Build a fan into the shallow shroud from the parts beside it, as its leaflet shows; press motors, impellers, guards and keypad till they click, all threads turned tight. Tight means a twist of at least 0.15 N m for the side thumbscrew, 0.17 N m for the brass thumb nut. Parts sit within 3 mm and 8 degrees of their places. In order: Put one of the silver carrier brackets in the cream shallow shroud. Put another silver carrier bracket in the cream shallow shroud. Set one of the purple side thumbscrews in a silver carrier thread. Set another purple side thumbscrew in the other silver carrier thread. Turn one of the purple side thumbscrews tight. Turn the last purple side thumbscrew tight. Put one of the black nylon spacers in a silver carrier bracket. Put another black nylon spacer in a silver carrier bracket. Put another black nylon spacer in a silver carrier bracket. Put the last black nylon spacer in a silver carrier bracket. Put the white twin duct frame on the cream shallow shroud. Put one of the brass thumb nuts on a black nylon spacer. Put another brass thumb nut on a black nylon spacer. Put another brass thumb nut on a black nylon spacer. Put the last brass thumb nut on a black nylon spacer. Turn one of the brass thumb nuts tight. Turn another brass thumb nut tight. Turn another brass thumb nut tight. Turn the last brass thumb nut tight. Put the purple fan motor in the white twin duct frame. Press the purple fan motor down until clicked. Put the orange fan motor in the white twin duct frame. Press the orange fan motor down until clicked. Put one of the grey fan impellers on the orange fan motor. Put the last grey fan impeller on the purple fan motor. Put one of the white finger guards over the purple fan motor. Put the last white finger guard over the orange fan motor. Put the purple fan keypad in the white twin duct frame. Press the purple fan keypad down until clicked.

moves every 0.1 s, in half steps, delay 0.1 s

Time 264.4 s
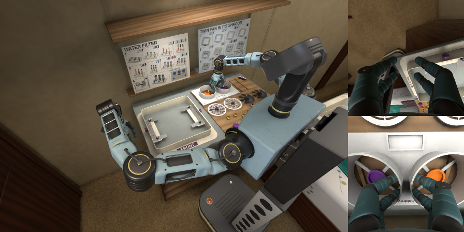C546 R569697507499600500408499460021t518482629i519519630m481519630r481482630e624621457 L436667369518598501491500600033t518525631i519475631m481475631r481525631e468617304

R489442486
R471422463
R447416436
R425426409
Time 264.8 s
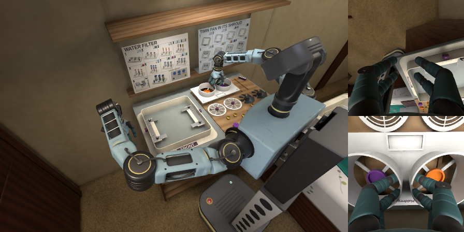C546 R566688504499600500408499460021t518482629i519519630m481519630r481482630e625617457 L436667369518598501491500600033t518525631i519475631m481475631r481525631e468617304

R409442392
R402456384498502499500e447464485
R398466382e436468481
R397474379
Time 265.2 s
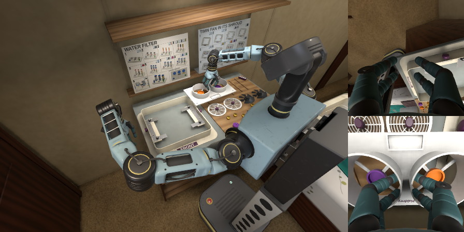C546 R551679486500600501408500461021t518482629i519519630m481519630r481482630e621610455 L436667369518598501491500600033t518525631i519475631m481475631r481525631e468617304

R396482378
R396488376
R395490378
R395494378
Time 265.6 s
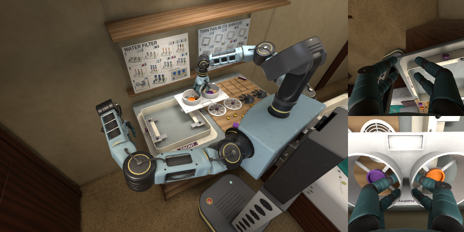C546 R533676466500600500408501461021t518482629i519519630m481519630r481482630e609606451 L436667369518598501491500600033t518525631i519475631m481475631r481525631e468617304

R400496383
R408500389
R421500404
R437502421
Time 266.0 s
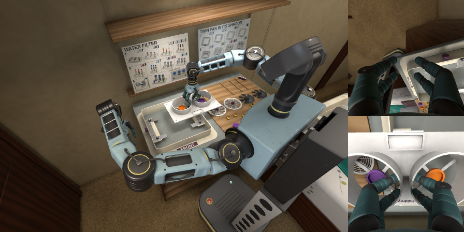C546 R516676446501600500408501461021t518482629i519519630m481519630r481482630e593606443 L436667369518598501491500600033t518525631i519475631m481475631r481525631e468617304

R456502444
hold
hold
R501498498
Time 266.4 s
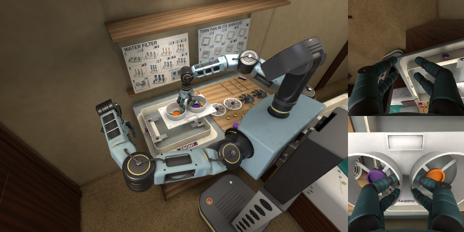C546 R508676437500600500408500461021t518482629i519519630m481519630r481482630e585608437 L436667369518598501491500600033t518525631i519475631m481475631r481525631e468617304

hold
hold
B500501500
B502508500
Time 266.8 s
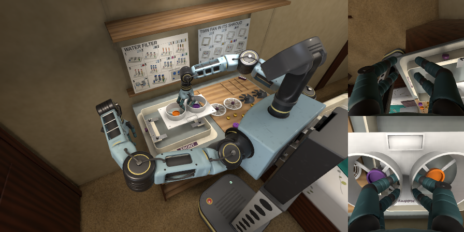C546 R508676437500600500408500461021t518482629i519519630m481519630r481482630e584608437 L436667369518598501491500600033t518525631i519475631m481475631r481525631e468617304

B506522501
B510535501
Rt500518492i500469483m500470484 B512542502
B511541502
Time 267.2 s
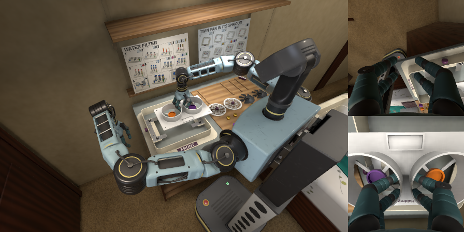C546 R499676434499600500408499461021t518482629i519519630m481519630r481482630e577608434 L427667366517598501491500600033t518525631i519475631m481475631r481525631e461617301

B509533501
B505518500
hold
hold
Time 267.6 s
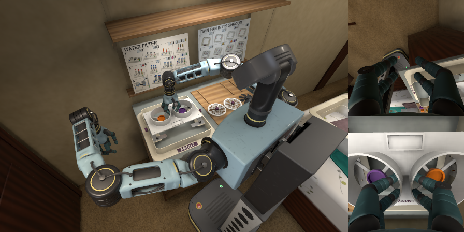C546 R486677429500600500408500460021t518482629i519519630m481519630r481482630e564608430 L414668360518598502491500600033t518525631i519475631m481475631r481525631e447617296

hold
hold
hold
R499498497
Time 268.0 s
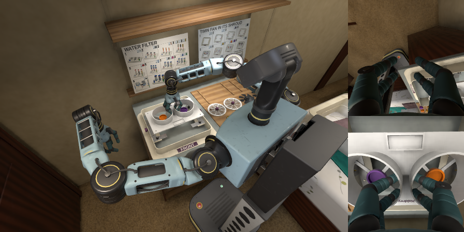C546 R488676430500600500408500460021t518482629i519519630m481519630r481482630e564608429 L416667361518598502491500600033t518525631i519475631m481475631r481525631e448617296

hold
hold
hold
hold
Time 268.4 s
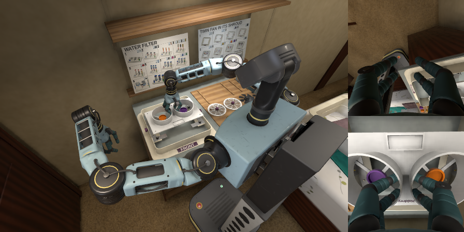C546 R488676430500600500408500460021t518482629i519519630m481519630r481482630e564608430 L416667361518598502491500600033t518525631i519475631m481475631r481525631e448617296

hold
hold
R508510502
R510524503
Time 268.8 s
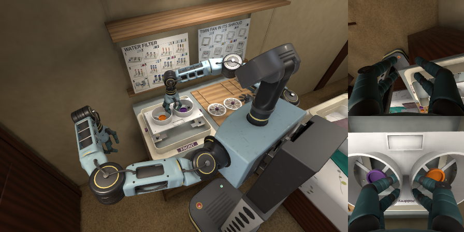C546 R487676430500600500408500460021t518482629i519519630m481519630r481482630e564608429 L415667361518598502491500600033t518525631i519475631m481475631r481525631e448617296

R510536503
R506540501
R504528497
R504514497
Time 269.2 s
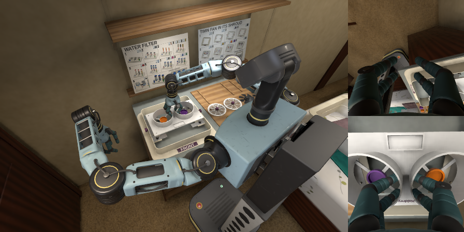C546 R488683430500600500408500461021t518482629i519519630m481519630r481482630e564610430 L415667361518598502491500600033t518525631i519475631m481475631r481525631e448617296

hold
hold
hold
R503500499
R503504499499502502500
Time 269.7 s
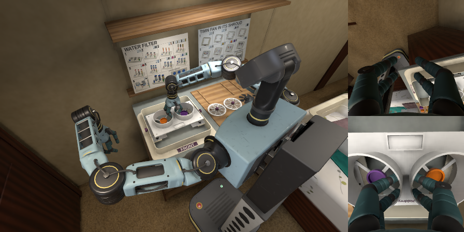C546 R488684430500600500408500460021t518482629i519519630m481519630r481482630e564611431 L415667361518598502491500600033t518525631i519475631m481475631r481525631e448617296

R504508500501502503500
R504510500
R504512500
R504512500501500503500
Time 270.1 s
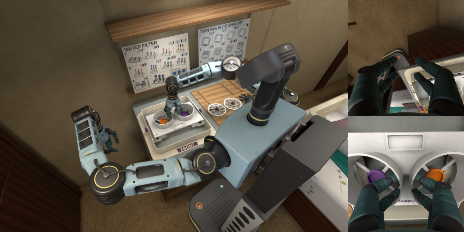C546 R488686430499600500408499461021t518482629i519519630m481519630r481482630e564612431 L415667361518598502491500600033t518525631i519475631m481475631r481525631e448617296

R503512499
R503510499
R504510497
R503510499
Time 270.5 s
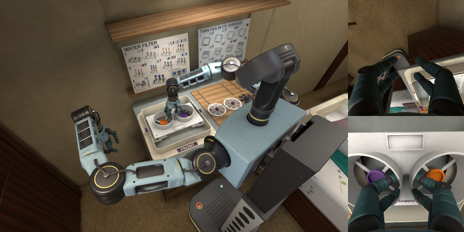C546 R488688430498600500408498461021t518482629i519519630m481519630r481482630e564613431 L415667361518598502491500600033t518525631i519475631m481475631r481525631e448617296

R503512499
R503512499
Rt501518493i499469483m499469484r499529485
hold
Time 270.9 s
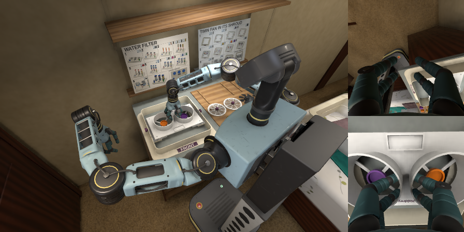C546 R488691430498600500408498461021t518482629i519519630m481519630r481482630e564614431 L415667361518598502491500600033t518525631i519475631m481475631r481525631e448617296

hold
R504496500500502500500t500516494i499472485m499472486r499527487
R504498500500504500500t500507498i500486495m500487495r500513495
Rt500499500i500501500m500501500r500499500
R503498499500500500500t500498500i500503500m500503500r500497500
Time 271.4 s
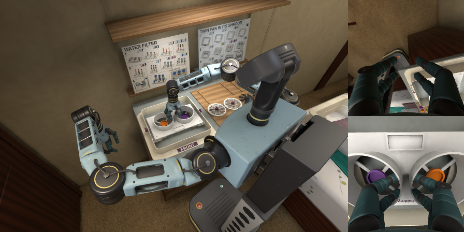C546 R488691430498600500408498462021t519481630i519519630m481519630r481482630e563614431 L415667361518598502491500600033t518525631i519475631m481475631r481525631e448617296

Rt500496500i500504500m500504500r500496500
R504494500500502500500i500503500r500497500
R504478500500500500500
R504458504t500500501m500500501
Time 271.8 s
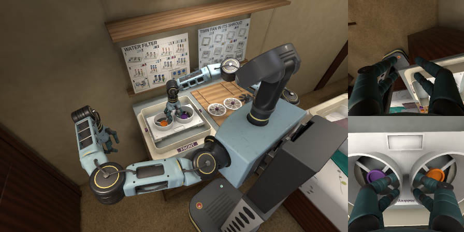C546 R488691430498600500407499462029t519477630i519523630m481523630r481478630e563614431 L415667361518598502491500600033t518525631i519475631m481475631r481525631e448617296

R502456530t500500501m500500501r500499501
R506464564502500501500t500499501
R526476599504506500500m500501500
R552484618505512498500r500499500
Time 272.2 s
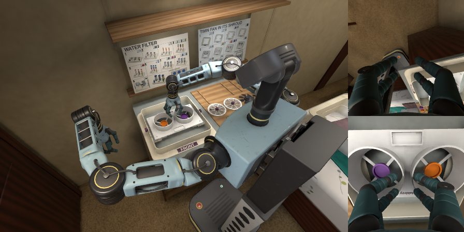C546 R488684434498600500407499462031t518477631i519524630m481524631r481476631e564612432 L415667361518598502491500600033t518525631i519475631m481475631r481525631e448617296

R584488621508516497500i500501501
R607490612508518497500
R625494599511520496500
R633498588511520496500
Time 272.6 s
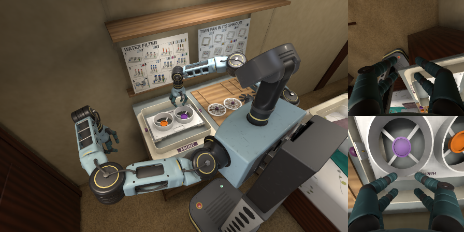C546 R499682454499600504405501469032t518476631i519524631m481524631r481476631e574611438 L415667361518598502491500600033t518525631i519475631m481475631r481525631e448617296

R640500578511520496500
R644500571510520498500
R649502564510520498500e617476517
R653504557511522496500e618486511
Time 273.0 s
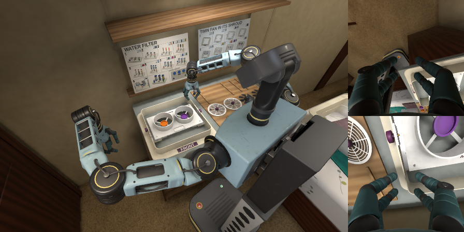C546 R522682469501599510402503481033t518476631i519525631m481524631r481475631e593606445 L415667361518598502491500600033t518525631i519475631m481475631r481525631e448617296

R654506551511522496500e629508507
R654506547510520498500e637536504
R655508543510520498500e641552496
R656508541510520498500e639560483
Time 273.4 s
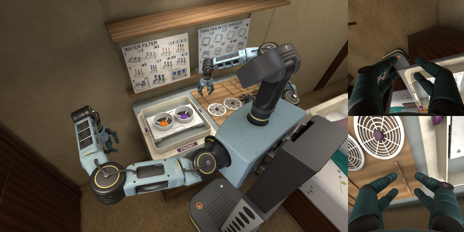C546 R547683479503599516400504493033t518476631i519525631m481524631r481475631e615606447 L415667361518598502491500600033t518525631i519475631m481475631r481525631e448617296

R659508536510520498500e632560470
R659506531510520498500e625552456
R659508527512518499500e618554445
R661508523510518498500e611558435
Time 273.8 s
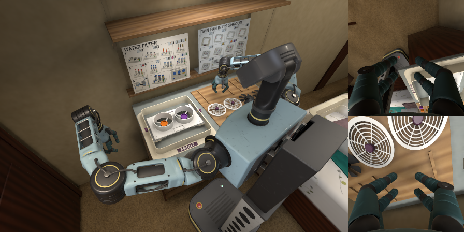C546 R573684486504598521400504504033t518476631i519525631m481524631r481475631e639616443 L415667361518598502491500600033t518525631i519475631m481475631r481525631e448617296

R661508519510518498500
R663508515510518498500
R664510509510516498500
R662510504510514498500
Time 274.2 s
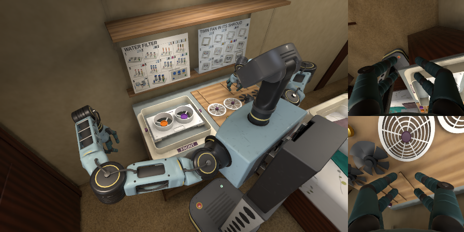C546 R600686490506596526401503515033t518476631i519525631m481524631r481475631e658626431 L416667361518598502491500600033t518525631i519475631m481475631r481525631e448617296

R663510497510514498500e561556403
R663510493509514500500e551556400
R660512485507512499500e542550400
R658512479505510498500e531544404
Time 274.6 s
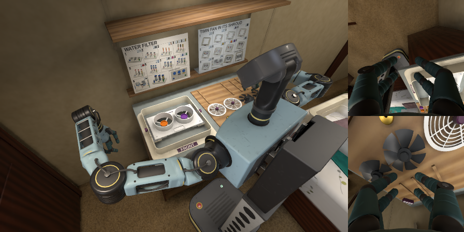C546 R627687491508595530403501523033t518476631i519525631m481524631r481475631e670635414 L416667361518598502491500600033t518525631i519475631m481475631r481525631e448617296

R649510472505508498500
R635510468
R611508467503504499500
R585506469501504498500
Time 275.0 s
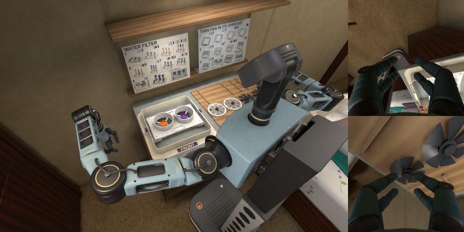C546 R652689487509594533404500527033t518476631i519525631m481524631r481475631e675642398 L416667361518598502491500600033t518525631i519475631m481475631r481525631e448617296

R553502480
R526500489
hold
hold
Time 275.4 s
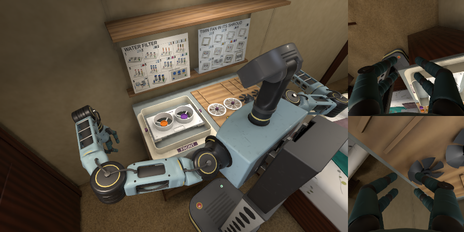C546 R663690483510594533404500529033t518476631i519525631m481524631r481475631e676643391 L416667361518598501491500600033t518525631i519475631m481475631r481525631e448617296

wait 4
R498500499
hold
hold
hold
B500501500
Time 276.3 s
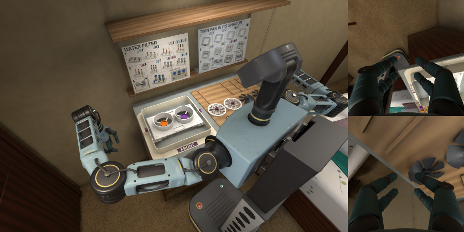C546 R663690483510594533404500529033t518476631i519525631m481524631r481475631e676643391 L416667361518598501491500600033t518525631i519475631m481475631r481525631e448617296

B502508500
B505522500
B508538500
B510550500
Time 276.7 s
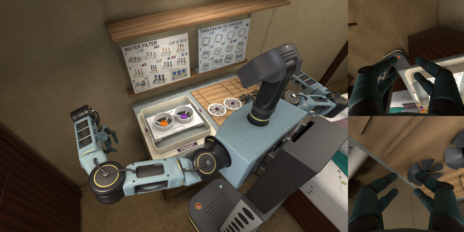C546 R661691483510594533404500529033t518476631i519525631m481524631r481475631e672643390 L414666360517599501491500600033t518525631i519475631m481475631r481525631e444617295

B511556500
B511557500
B510551500
B509541500
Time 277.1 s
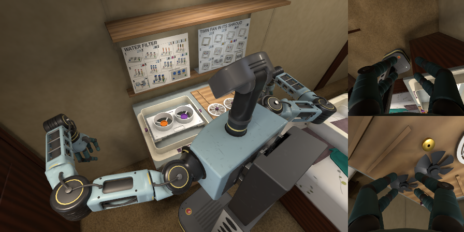C546 R638690472510594533404501529033t518476631i519525631m481524631r481475631e652643380 L391668350518598502491500600033t518525631i519475631m481475631r481525631e424617286

B506526500
hold
hold
hold
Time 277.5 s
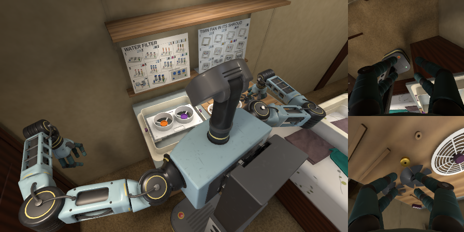C546 R626690467511594533404501529033t518476631i519525631m481524631r481475631e641643375 L379668345518598502491500600033t518525631i519475631m481475631r481525631e412617281

hold
hold
hold
hold
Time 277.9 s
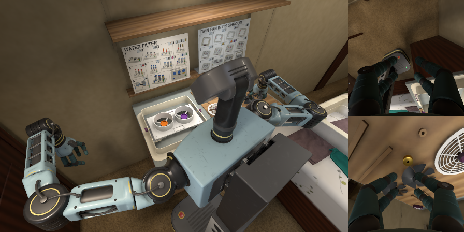C546 R628690468510594533404500529033t518476631i519525631m481524631r481475631e641643376 L381667346517598501491500600033t518525631i519475631m481475631r481525631e413617281

hold
R503504499
R499516497
R497532496
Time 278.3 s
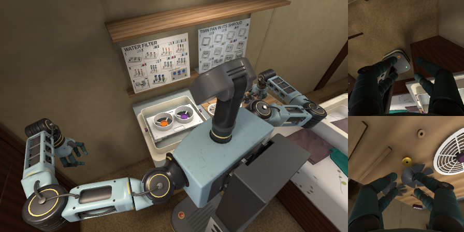C546 R628690468510594533404500529033t518476631i519525631m481524631r481475631e641643376 L381667346518598501491500600033t518525631i519475631m481475631r481525631e413617281

R496548496
R498556495t500505500i500494500m500495500r500505500
R500552496m500491500r500509500e498508499
R500540496t500505500i500494500m500496500r500504500
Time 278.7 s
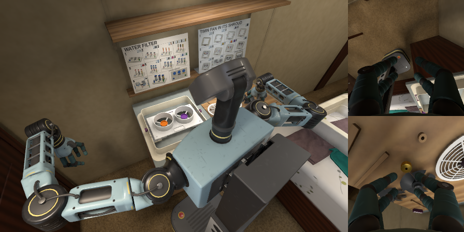C546 R627697468510594533404500529031t518477631i519524631m481524631r481476631e641643376 L381667346518598501491500600033t518525631i519475631m481475631r481525631e413617281

R499524497t500505500i500494500m500496500r500504500
Rt500502500i500497499
Rt500505498i500491497m500492498r500508498
Rt500509496i500486494m500487495r500513495
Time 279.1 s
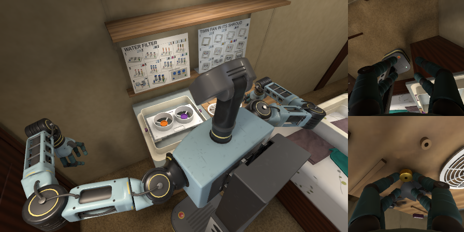C546 R627703467510594533404500529021t518482631i519519632m481518631r481482631e641644375 L381667346518598502491500600033t518525631i519475631m481475631r481525631e413617281

Rt500510496i500484493m500486494r500514494
Rt500511497i500483494m500489496r500511496
R499486497i500483494m500494498r500506498
R495464497499498502500
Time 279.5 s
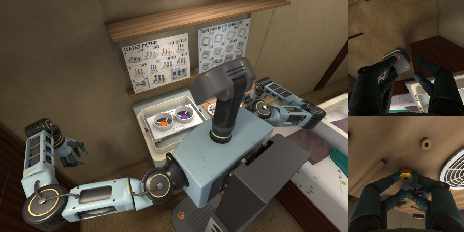C546 R627703468510594533404500529018t518483630i519517631m481506627r481494627e641644376 L381667346518598501491500600033t518525631i519475631m481475631r481525631e413617281

R473440495497494501500t500510496
R440424490497486501500e500490513
R403422484496478498500e498492521
R374428479494472499500e496492534
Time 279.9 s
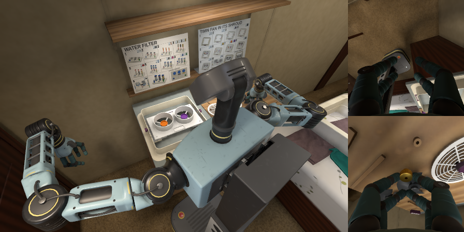C546 R623695467509594532403500526018t518483631i519517631m481506627r481494627e641643376 L381667346518598501491500600033t518525631i519475631m481475631r481525631e413617281

R357440477494466499500e495482549
R347452474491464500500e490482564
R344462472493460501500
R342466471493460501500
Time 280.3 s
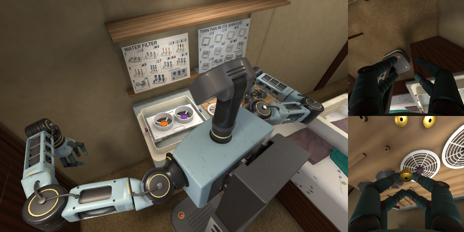C546 R601684463504595531400502508018t518483630i519517631m481506627r481494627e640641383 L381667346518598501491500600033t518525631i519475631m481475631r481525631e413617281

R342472471495460502500
R340476470495460502500
R339480472495458502500
R339484472495458502500
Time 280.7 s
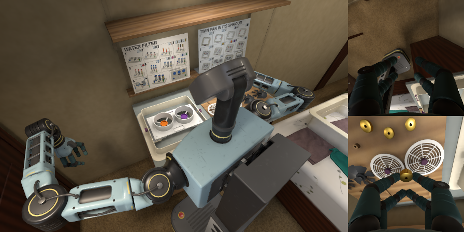C546 R574679459498596528401502486018t518483630i519517631m481506627r481494627e636634397 L381667346518598501491500600033t518525631i519475631m481475631r481525631e413617281

R339486472496458504500
R338488470496458504500
R338490470497458505500e400440591
R337494471498458504500e387444586
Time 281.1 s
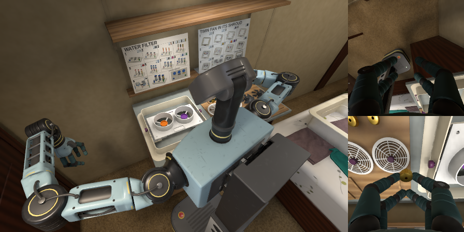C546 R547677454492597524407501463018t518483630i519517631m481506627r481494627e624625415 L381667346518598501491500600033t518525631i519475631m481475631r481525631e413617281

R339494472500458504500e377446574
R339496472500458504500e371460565
R338500470501458507500e366466551
R337500471501458507500
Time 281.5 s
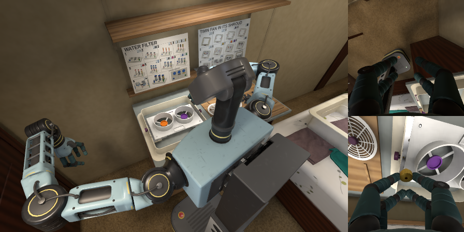C546 R520676449486597520419500441018t518483630i519517631m481506627r481494627e604616428 L381667346518598501491500600033t518525631i519475631m481475631r481525631e413617281

R337502471501458507500
R339504472503458508500
R339508472504460509500
R339512472504460509500
